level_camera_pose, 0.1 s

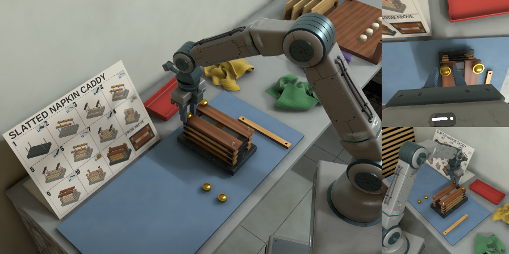R -11 950 943, -1 100 0, 63 1 78, 35. Base. Camera 1091, 0 73 68, 100 0 0
R497737486499600500563501578035 B500500500

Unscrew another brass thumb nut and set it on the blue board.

R497737486499600500592501539035
